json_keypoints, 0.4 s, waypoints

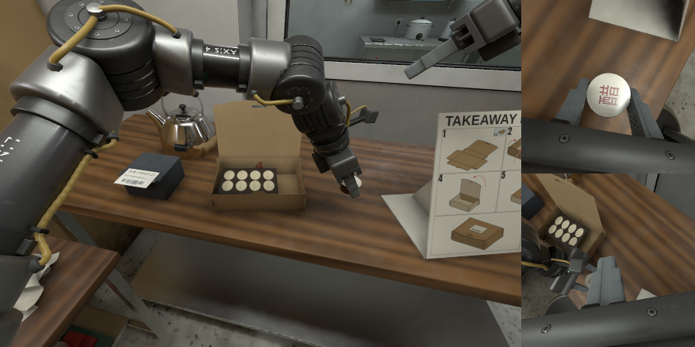R 577 -207 337, 42 51 -75, 77 -64 0, 0. L 527 -144 109, 10 -49 -87, -98 -20 0, 46. Base. Head 7 39. Camera 135 10 442, 77 9 -63, 12 -99 0
{"right": {"points": [526.2, -269.0, 427.0, 569.2, -200.9, 337.4, 584.6, -213.7, 337.4]}, "left": {"points": [515.0, -85.2, 212.6, 494.8, -150.6, 108.6, 559.9, -137.2, 108.8]}, "base": [0.0, 0.0, 0.000], "head": [0.120, 0.687]}

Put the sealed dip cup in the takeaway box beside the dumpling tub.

{"right": {"points": [526.3, -269.3, 426.9, 569.4, -201.2, 337.4, 584.8, -213.9, 337.3]}, "left": {"points": [582.7, 46.8, 211.3, 561.9, -15.8, 107.2, 618.0, -8.9, 107.1]}}
